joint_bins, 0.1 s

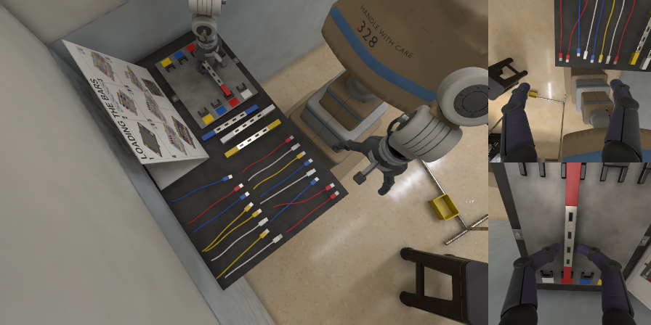R joints 110 48 -121 98 -75 6 143, 396 -396 57, -1 -9 -100, 100 -9 0, 23, tips 0 -20 146, 0 20 147. L joints 139 17 -116 102 -70 41 -98, 373 167 250, 0 0 -100, 0 -100 0, 126, tips 0 75 146, 0 -74 147. Torso joints 438. Base. Camera 675 87 860, -17 -18 -97, -75 66 0

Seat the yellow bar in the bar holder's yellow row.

128 120 132 131 128 129 119 46 128 128 128 128 128 128 128 128 128 128 128 128 128 255 128 128 128 128 128 128 128 128 128 128
